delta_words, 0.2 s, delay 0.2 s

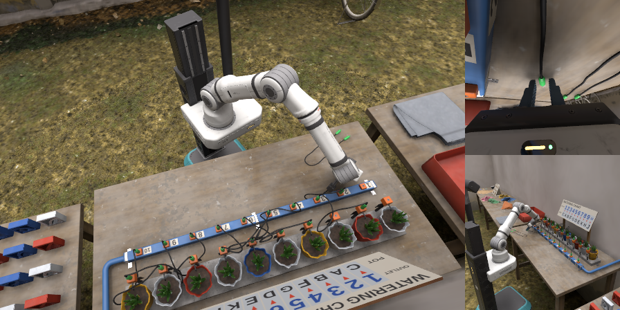R 436 947 505, 39 78 49, -78 0 63, 24. Base. Camera 969, -4 85 52, 100 5 0

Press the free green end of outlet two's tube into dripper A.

R down 5 tipaway 0 close 24 B500500500
